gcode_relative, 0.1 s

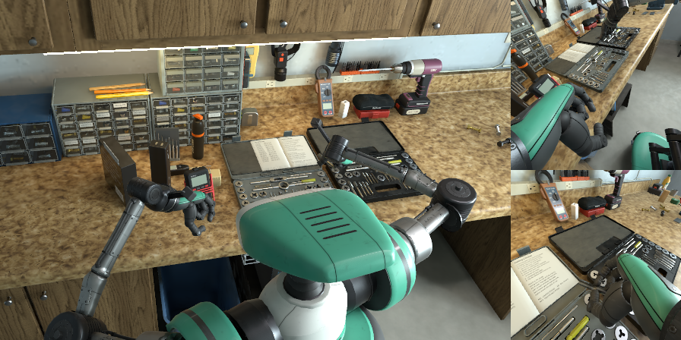R 494 -502 73, 44 5 -90, 10 -99 -1, 2, tips 18 34 106, 18 56 108, 7 44 66, -10 42 59, -21 40 53. L 397 -3 142, -40 -23 -89, -50 86 1, 12, tips 18 -28 106, 17 -66 108, 6 -44 74, -10 -40 66, -21 -39 59. Base. Camera -307 432 1070, 58 -47 -66, -57 -81 8

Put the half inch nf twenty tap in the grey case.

T1 G91 G1 X0.0 Y0.0 Z0.0 A0.0 B0.0 C0.0 S0.0
T2 G91 G1 X0.0 Y0.0 Z0.0 A0.0 B0.0 C0.0 S12.2
M100 (base) 10.3 17.2 -3.2
